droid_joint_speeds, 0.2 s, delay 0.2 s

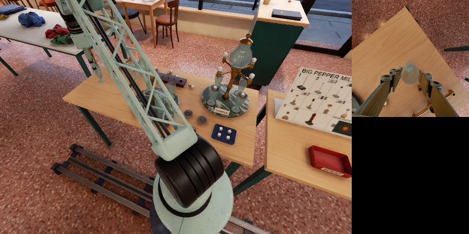R joints 30 54 66 0 59 -74, 886 -495 141, 1 -1 -100, 70 -72 1, 56. Torso joints 54. Base. Camera 9 140 727, 24 -58 -78, -93 -38 0

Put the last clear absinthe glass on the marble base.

[0.07, -0.38, 0.82, 0.00, -0.44, -0.07, 0.71, 0.000, 0.000, 0.000, 0.00]
